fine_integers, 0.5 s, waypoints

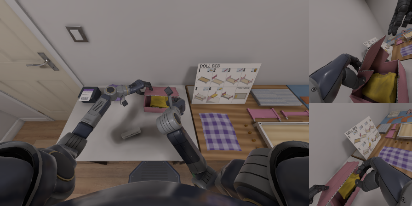R 437 -88 1005, 68 32 -66, 31 -94 -14, 16, tips 15 31 124, 24 62 125, 6 62 125, -10 40 66, -22 39 59. L 567 38 938, 24 -62 -74, -42 63 -66, 20, tips 15 -30 124, 24 -67 125, 6 -63 124, -10 -42 60, -21 -41 54. Base. Head 0 56. Camera 104 1 1487, 56 0 -83, 0 -100 0
43740,-8789,100530,-26349,-3381,-11404,1618,1473,3125,12434,2382,6238,12503,635,6248,12540,-964,4001,6632,-2160,3877,5939,56739,3837,93844,-7533,27658,-10939,2020,1468,-2968,12412,2435,-6697,12534,594,-6280,12447,-973,-4179,5956,-2120,-4077,5411,0,0,0,-3,9781

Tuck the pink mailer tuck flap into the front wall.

45004,-4858,103109,-25614,-4393,-9180,1611,1475,3115,12434,2337,6210,12490,587,6251,12498,-965,4004,6647,-2144,3877,5941,56725,3837,93795,-7513,27672,-10901,492,1566,-3663,12313,2329,-6099,12434,594,-6186,12448,-968,-4227,5885,-2127,-4086,5419,-5,10,2,-4,9781
